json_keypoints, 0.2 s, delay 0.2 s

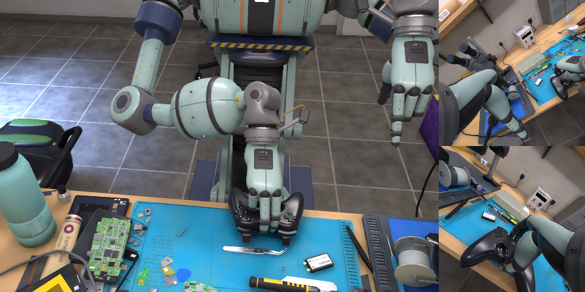R 552 39 790, 11 0 -99, 99 7 11, 58, tips 16 8 125, 24 81 125, 7 80 125, -10 43 56. L 474 235 975, 0 0 -100, -100 0 0, 72, tips 15 12 123, 16 -105 124, 6 -44 74, -10 -40 66. Camera 1050 12 1388, -75 -10 -65, -12 99 -1
{"right": {"points": [539.0, 38.9, 909.7, 513.9, 36.5, 786.2, 590.8, 41.8, 794.8], "thumb": [16.3, 8.1, 124.6], "index": [23.9, 80.8, 125.2], "middle": [6.5, 80.4, 125.0], "ring": [-10.3, 43.5, 55.9]}, "left": {"points": [474.3, 234.7, 1095.4, 428.5, 235.0, 975.4, 520.3, 235.1, 975.4], "thumb": [15.1, 12.3, 123.0], "index": [15.6, -105.5, 123.8], "middle": [5.9, -43.6, 74.3], "ring": [-9.8, -40.0, 66.2]}}

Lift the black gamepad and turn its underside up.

{"right": {"points": [539.3, 37.6, 921.5, 521.8, 35.8, 798.9, 583.3, 40.0, 805.7], "thumb": [16.5, 50.5, 114.6], "index": [21.6, 59.2, 121.3], "middle": [6.1, 60.3, 120.0], "ring": [-10.2, 43.1, 55.9]}, "left": {"points": [480.6, 233.2, 1091.1, 439.3, 232.3, 971.2, 521.9, 233.1, 971.1], "thumb": [15.2, 4.0, 124.1], "index": [15.6, -98.0, 125.0], "middle": [5.9, -43.5, 74.5], "ring": [-9.7, -40.7, 66.2]}}
